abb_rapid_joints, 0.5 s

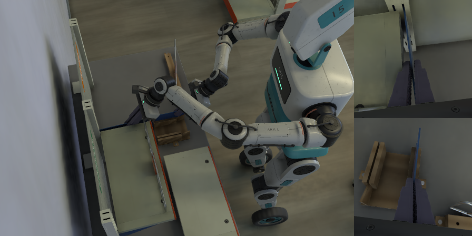R joints 43 33 -68 118 -164 83 64, 506 -89 875, 65 10 -75, 15 -99 0, 2. L joints 89 0 -87 50 -124 75 63, 716 35 1008, 57 10 -82, 18 -98 0, 7. Torso joints 391. Base. Camera 637 831 2341, -7 -52 -85, -99 10 2
T_ROB_R: MoveAbsJ [43.4,33.1,-68.4,118.3,-164.1,82.6,64.0], vmax, fine, tool0;
T_ROB_R: g_MoveTo 2.4;
T_ROB_L: MoveAbsJ [89.0,0.4,-86.9,49.8,-123.9,74.6,63.5], vmax, fine, tool0;
T_ROB_L: g_MoveTo 6.8;
Set_torso [391.0];
Set_base [0.0,0.0,0.0];

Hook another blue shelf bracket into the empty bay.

T_ROB_R: MoveAbsJ [46.0,32.8,-66.3,120.5,-160.6,86.6,63.0], vmax, fine, tool0;
T_ROB_R: g_MoveTo 0.0;
T_ROB_L: MoveAbsJ [91.3,1.8,-86.2,53.9,-123.0,77.9,64.8], vmax, fine, tool0;
T_ROB_L: g_MoveTo 8.5;
Set_base [-0.2,0.0,0.0];
